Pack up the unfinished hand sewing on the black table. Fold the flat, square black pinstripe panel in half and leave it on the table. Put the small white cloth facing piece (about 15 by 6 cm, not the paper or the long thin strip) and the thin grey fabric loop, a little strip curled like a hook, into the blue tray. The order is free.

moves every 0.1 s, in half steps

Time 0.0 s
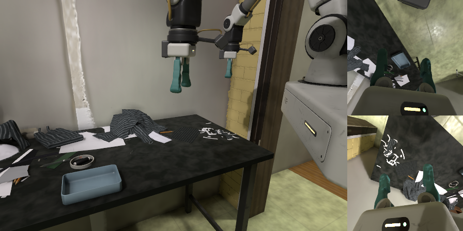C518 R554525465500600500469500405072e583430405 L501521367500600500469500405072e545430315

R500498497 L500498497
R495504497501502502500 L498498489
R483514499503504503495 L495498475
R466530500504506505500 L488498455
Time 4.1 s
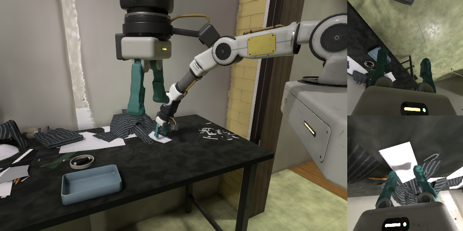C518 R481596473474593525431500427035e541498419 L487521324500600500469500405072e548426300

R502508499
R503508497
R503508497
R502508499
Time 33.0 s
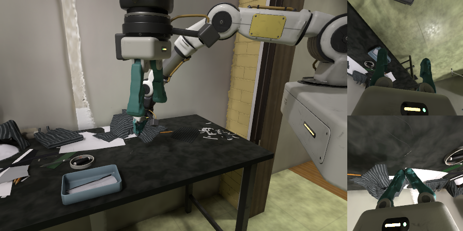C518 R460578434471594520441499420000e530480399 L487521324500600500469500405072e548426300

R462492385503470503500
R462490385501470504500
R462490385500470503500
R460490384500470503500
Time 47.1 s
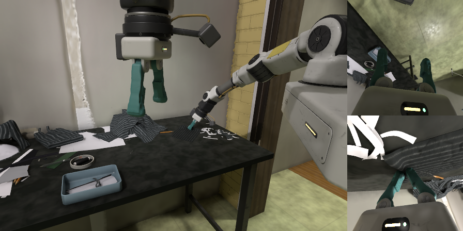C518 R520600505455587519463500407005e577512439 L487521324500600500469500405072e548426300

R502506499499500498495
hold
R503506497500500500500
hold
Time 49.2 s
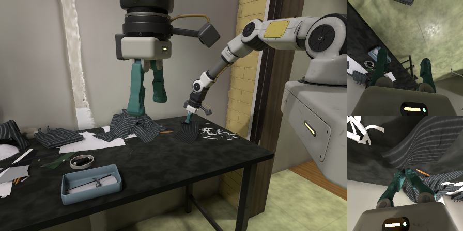C518 R515586493475594521460510409002e569485440 L487521324500600500469500405072e548426300

hold
hold
hold
hold
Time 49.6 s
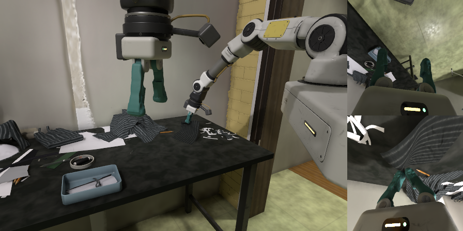C518 R515586493475594521460510409002e569485440 L487521324500600500469500405072e548426300

hold
hold
hold
hold
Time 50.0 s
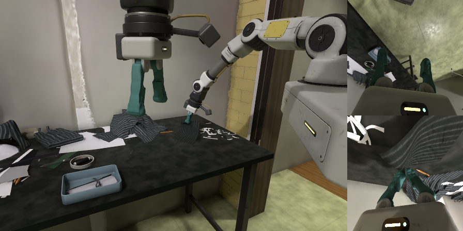C518 R515586493475594521460510409002e569485440 L487521324500600500469500405072e548426300

hold
hold
hold
hold
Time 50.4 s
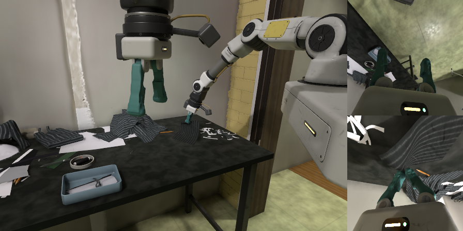C518 R515586493475594521460510409002e569485440 L487521324500600500469500405072e548426300

hold
hold
hold
hold
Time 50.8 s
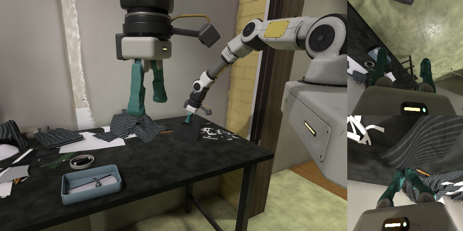C518 R515586493475594521460510409002e569485440 L487521324500600500469500405072e548426300

hold
R500498494502500499500
R498496486509500495500
R495496473518498493500
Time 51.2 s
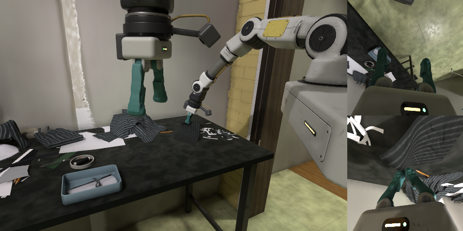C518 R515586492477594525460514409002e568483439 L487521324500600500469500405072e548426300

R493494458528498489500
R493496448534498487500
R491498447538500486500
R491502450538500486500
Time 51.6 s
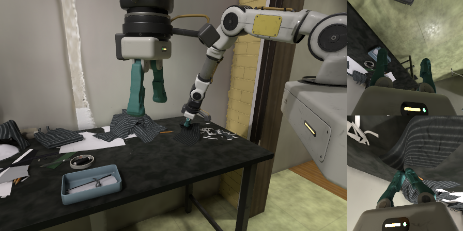C518 R514587482484588544463536414002e547476423 L487521324500600500469500405072e548426300

R488506452538502486500
R485510455538502486500
R485520455536502487500
R485526458531500490500
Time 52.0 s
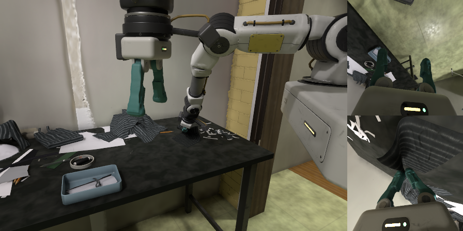C518 R511590473492577564467558426002e527489393 L487521324500600500469500405072e548426300

R489528462523500493500
R492530470516500494500
R496528477510500497500
R497524481506500498500
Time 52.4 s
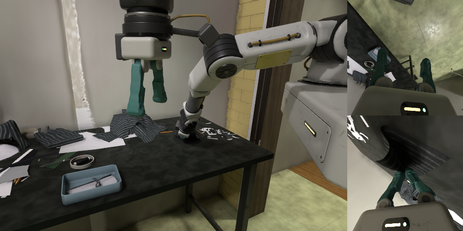C518 R509595468494570571469566432002e526503378 L487521324500600500469500405072e548426300

R500514487
R500506494
hold
hold
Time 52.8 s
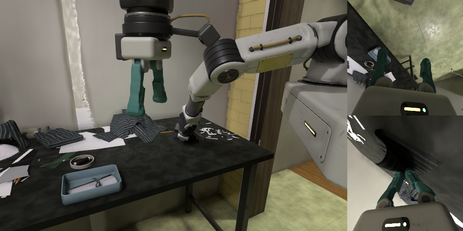C518 R509597467494570571469567432002e527505376 L487521324500600500469500405072e548426300

hold
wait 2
R503498500
hold
hold
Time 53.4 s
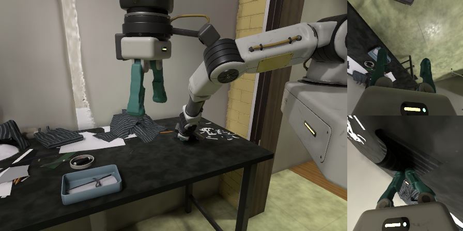C518 R509597467494570571469567432002e527505376 L487521324500600500469500405072e548426300

hold
hold
hold
R497498497503510500500
R495498494503520500500
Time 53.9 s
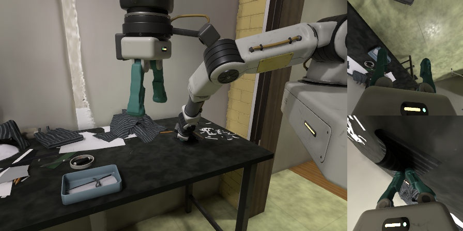C518 R508597467497569572467567434002e527505376 L487521324500600500469500405072e548426300

R492498491503526500500
R492498491501528502500
R491498489503528503500
R494498490503526503500
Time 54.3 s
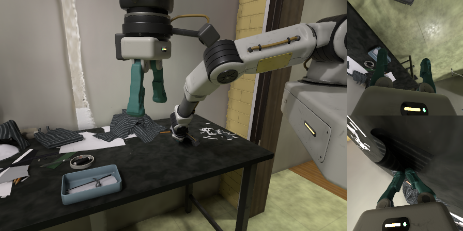C518 R506597465510568572454568442002e527506378 L487521324500600500469500405072e548426300

R496498493503516500500
hold
hold
R503498500
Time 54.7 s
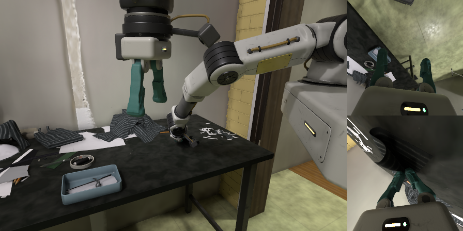C518 R506597464513568572452568445002e527507378 L487521324500600500469500405072e548426300

hold
hold
hold
hold
R502498499500500500518
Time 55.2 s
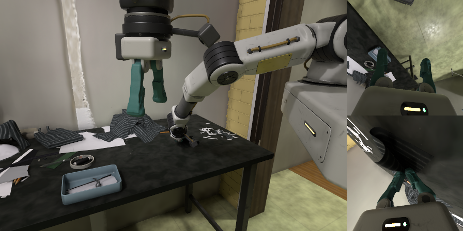C518 R506597465513568572452568445002e527507378 L487521324500600500469500405072e548426300

hold
hold
hold
hold
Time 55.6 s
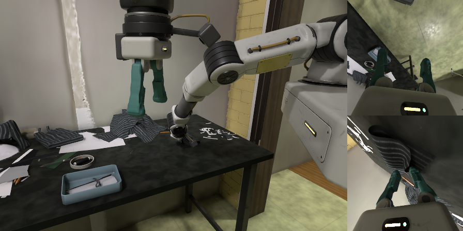C518 R506597464513568572452568445019e527506378 L487521324500600500469500405072e548426300

hold
R500496494500500500504
R500484487
R500472479498500501504
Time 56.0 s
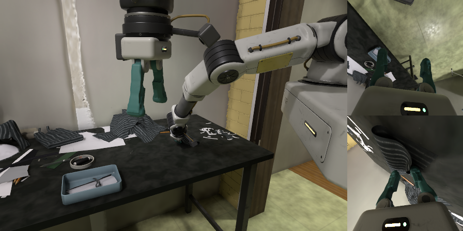C518 R506596463513568572452568445023e527505377 L487521324500600500469500405072e548426300

R501458473
R506454471489504502508
R512454471468508506500
R518450472446510514511
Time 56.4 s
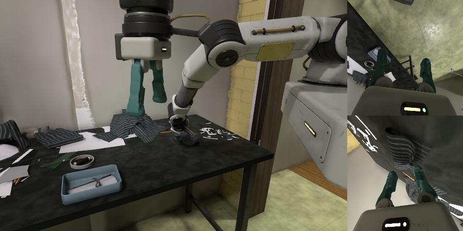C518 R507588458513574566449562440035e525492376 L487521324500600500469500405072e548426300

R521438466431512517500
R523424462425514520510
R523420462428514520500
R519426467436510518504
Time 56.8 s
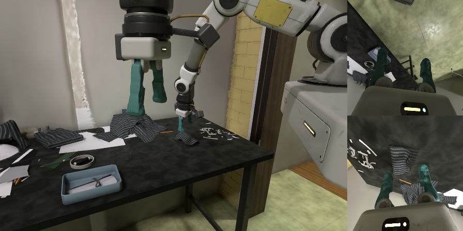C518 R511575451506597525438523425056e538461402 L487521324500600500469500405072e548426300

R513444475451508513500
R508462485467506510500
R505482490
hold
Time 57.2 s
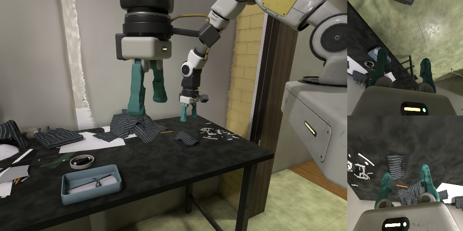C518 R513567447500600501434500425060e549454413 L487521324500600500469500405072e548426300

R500498497497500500500
R502498499
hold
hold
